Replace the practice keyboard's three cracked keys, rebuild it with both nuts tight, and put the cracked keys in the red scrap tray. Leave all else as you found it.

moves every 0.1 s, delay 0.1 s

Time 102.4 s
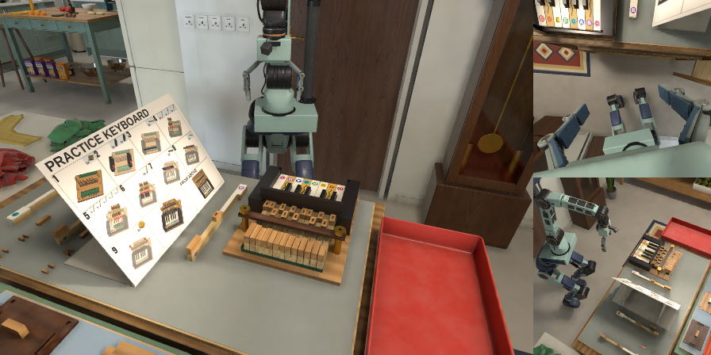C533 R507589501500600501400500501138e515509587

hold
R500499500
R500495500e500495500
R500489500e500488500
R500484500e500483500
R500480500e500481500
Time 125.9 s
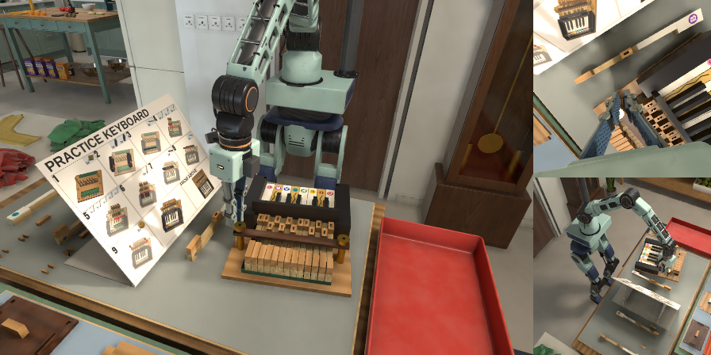C533 R484621399494600500544503590011e520498461

R505501500502443500500
R505501501503442500500
R504501501503442500500
R502503501503443500500
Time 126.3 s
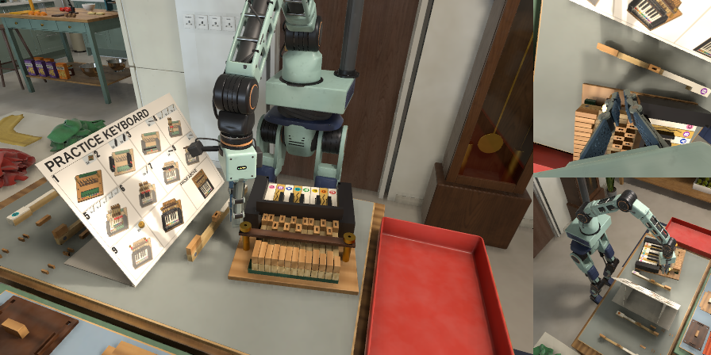C533 R485621399495600500461499592011e512496464

R501500500503444500500
R501500500502444501500
R501501500502444500500e479502507
R501502501503444500500
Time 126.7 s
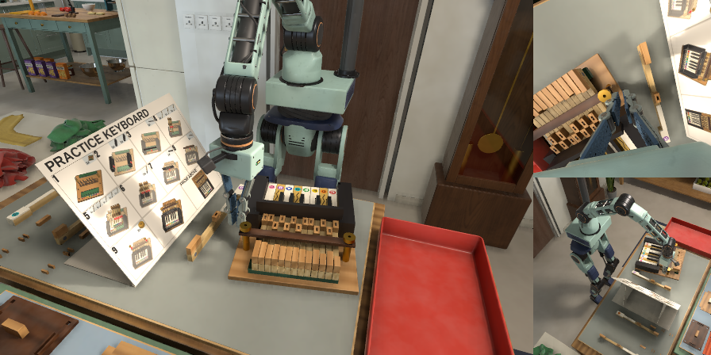C533 R485621398495600499405496532010e505497466

R500503501503444501500
R500501500502444501500
R499499501502444501500
R499499500502444501500
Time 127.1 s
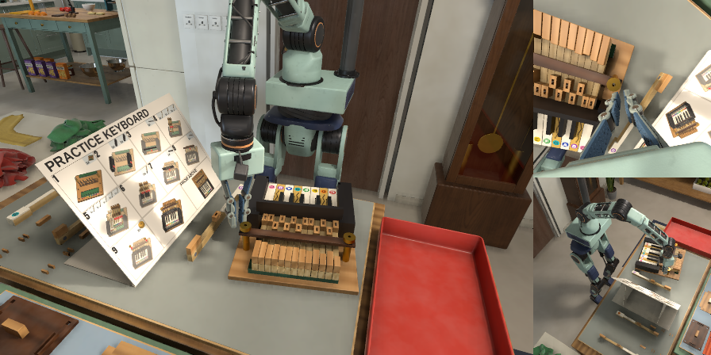C533 R485621399495600500420496441011e495499469

R500500499502445500500
R500501500503444500500
R499500500502444501500
R500500500502444501500
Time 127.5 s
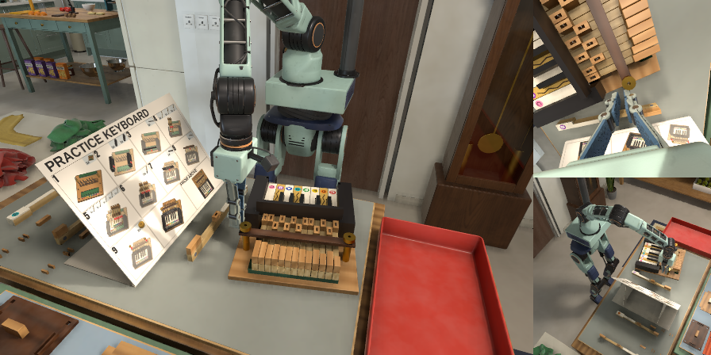C533 R484621399495600500491499400011e488502471

R501500501502445501500e482510506
R502502501503443500500
R500502500502448500523
R500500500501468500500
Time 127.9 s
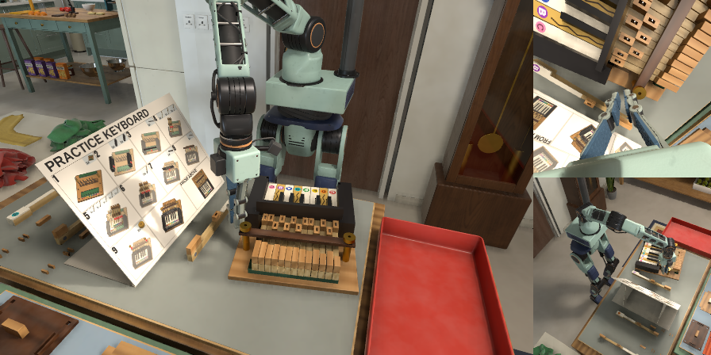C533 R485621399496600500560503420011e482505473

R501500500500489500500
hold
hold
hold
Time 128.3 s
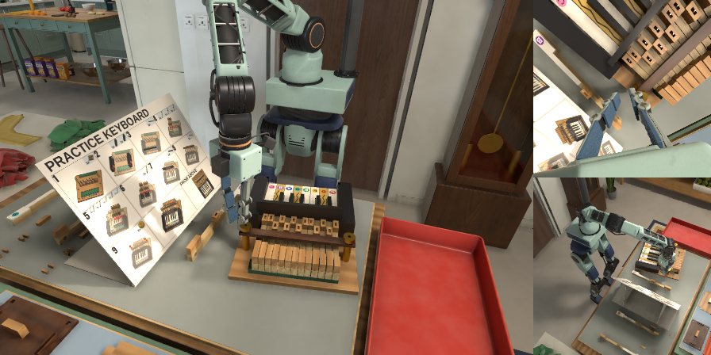C533 R484621399496600500574503433031e480506474

R501501500500504500500
R501501500499523500500
R501501500498545500500
R500500499498555499500
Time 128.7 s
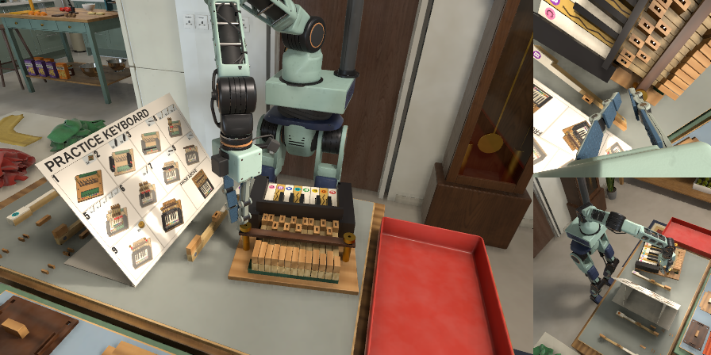C533 R485621399495600499547502412031e483504473

R499500498498556499500
R499500499498556499500
R500500499498556499500
R499501500498556499500
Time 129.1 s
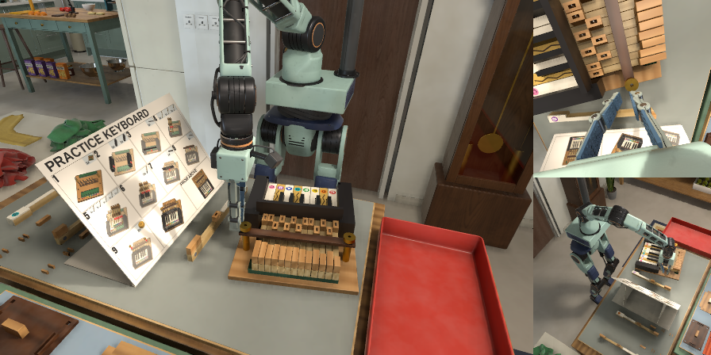C533 R485621399496600499475498403031e488502471

R499501500498556499500
R500499501498556500500e515495494
R501499500498556500500
R501500500498555499500
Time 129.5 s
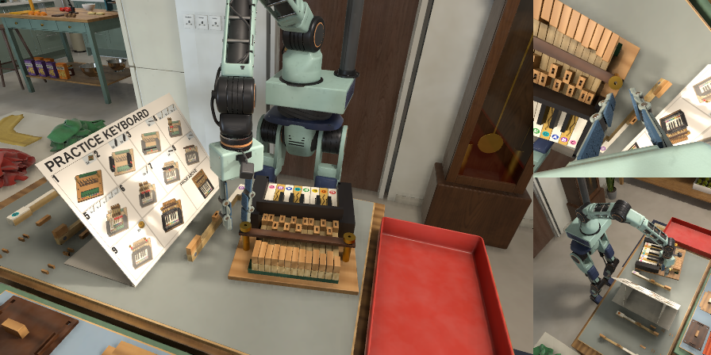C533 R485621399495600499407495465034e497498468

R500500500498555499500
R500500500498556499500
R500500500498556499500
R499500498498555500500
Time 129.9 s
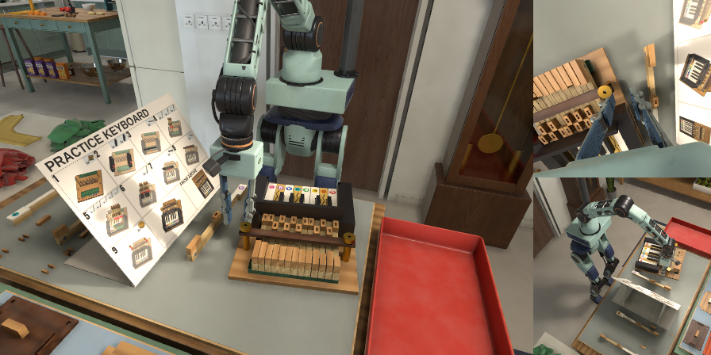C533 R486621400496600500407496536034e502497467

R497500496498557500500
R498500497497556500500
R498499498497556500500
R498499499498556499500
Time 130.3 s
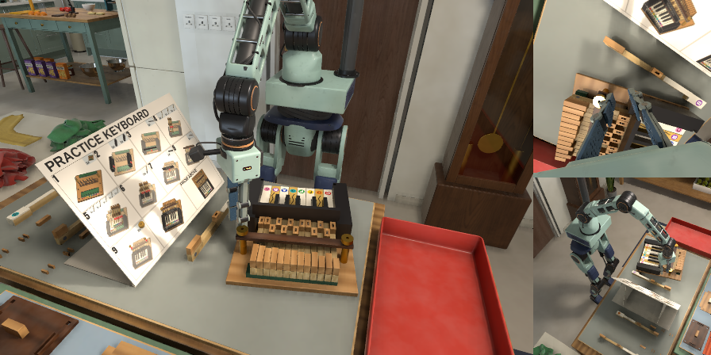C533 R485621399495600499476499597033e512496463

R500500499498556499500
R503501500498556499500
R508502498497556499500
R501502500498556500500e516504495
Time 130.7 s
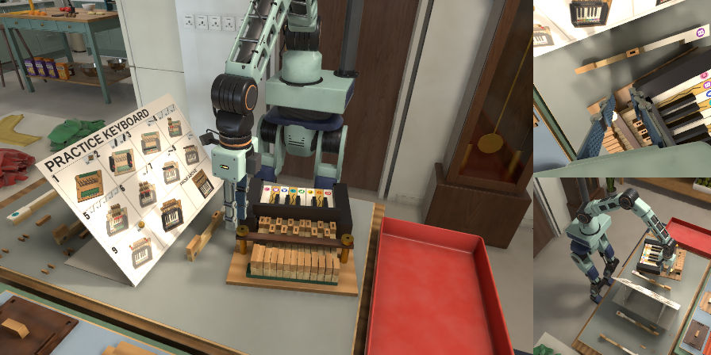C533 R485620398496600499556503583034e520497461

R500502501498556500500
R500502500498556500500
R501501500498552499500
R500500500499533500500
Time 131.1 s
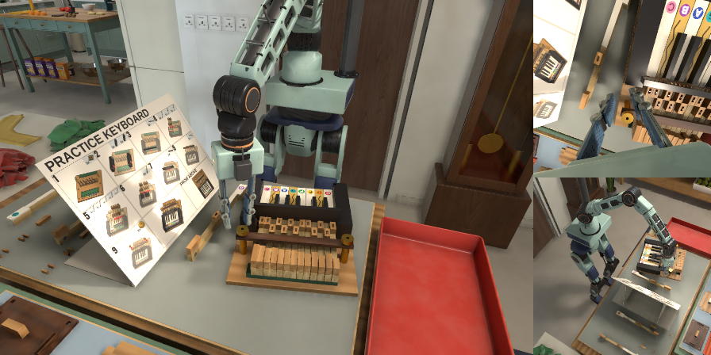C533 R485621398496600500597504524034e525499459

R499500500499512500500
hold
hold
R507500480500499500477
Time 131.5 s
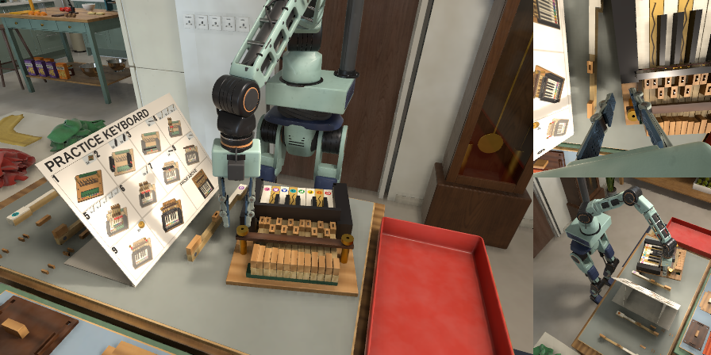C533 R485621398496600499600504504034e528500459

R513501463501496500500
R510502471502476501500
R503502486500455501500
R501501498501446500500
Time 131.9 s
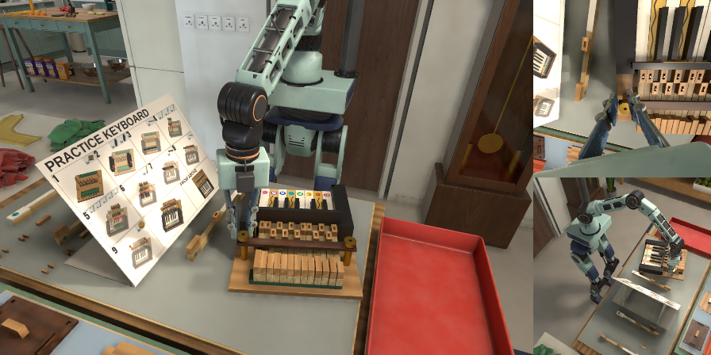C533 R487621388495600501593505538012e526507455

R504500499502444499500
R506500499502442499500
R506500500502443499500
R505500501502443500500
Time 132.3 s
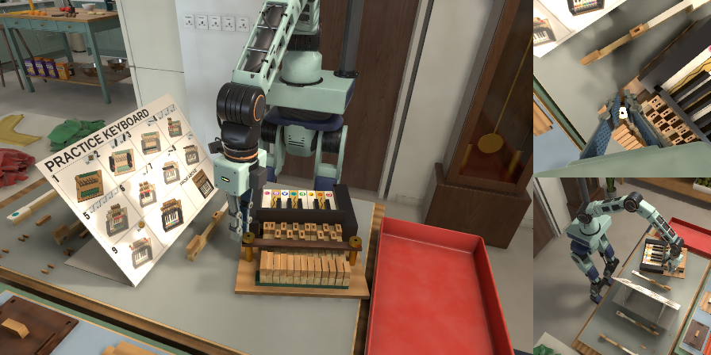C533 R487621388495600500534502594011e520505457

R504501502503442500500
R506501502503443499500
R506502502504443499500
R506503503504443500500
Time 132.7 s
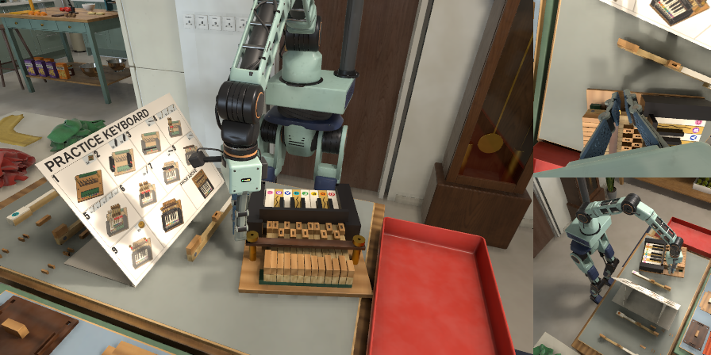C533 R487620387495600499462499593011e515503459

R506504503504442500500
R505505503503443500500
R503503502503443500500
R501501501503443500500
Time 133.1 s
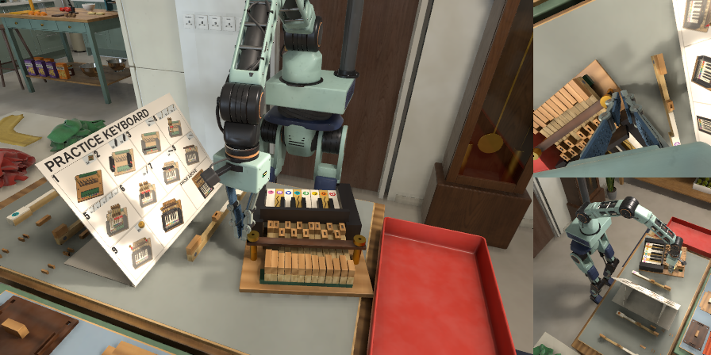C533 R488621388495600500402496522010e506504461

R500500500502444501500e481503505
R501501500502443501500
R501501501502444500500
R500501501502445500500
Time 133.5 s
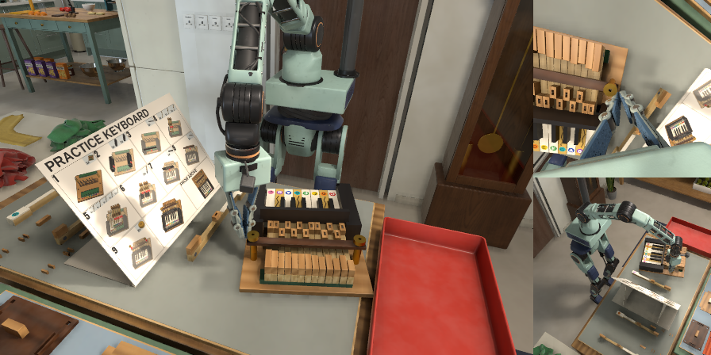C533 R488621388496600499420496441009e499505463

R499501501502445501500
R500502501502444501500
R500501500502444501500
R499500500502445501500
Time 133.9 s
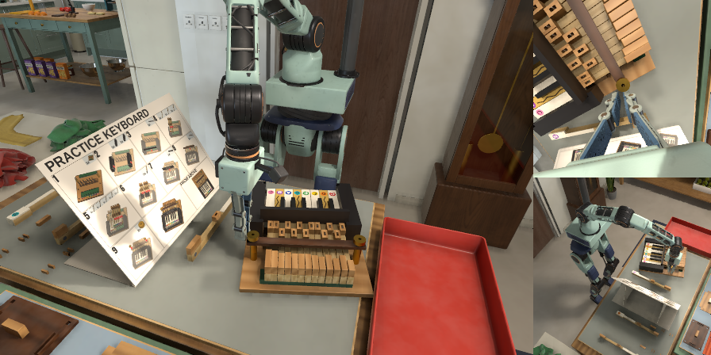C533 R488622388496600500491499400011e493508465

R500499499502445501500
R502500501503445501500
R504502502503447500523
R506503503502466500500
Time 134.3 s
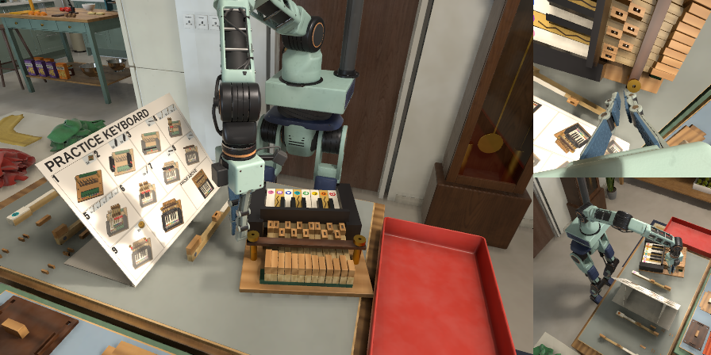C533 R487620388495600499566503425011e487511466

hold
hold
R504504500
hold
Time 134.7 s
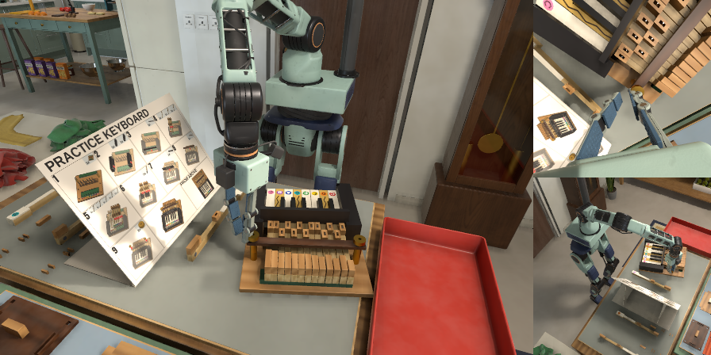C533 R488621388495600499574503433031e487511467

R502502500500504499500
R502502500499524499500
R501502500499545499500
R501501500499554499500e511494497
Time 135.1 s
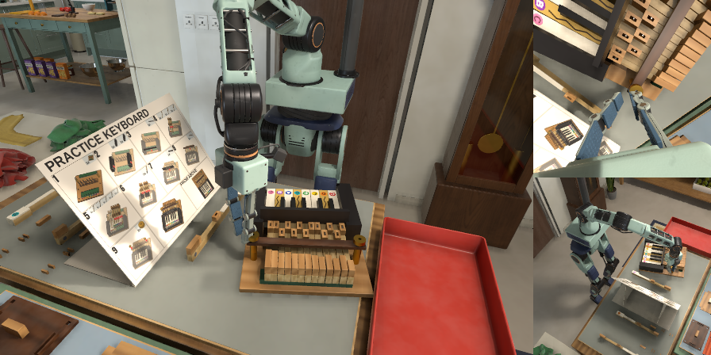C533 R488622389496600500547502412030e489510466

R500500499498556500500
R500499498498557500500
R501500499498556499500
R500500500498556499500
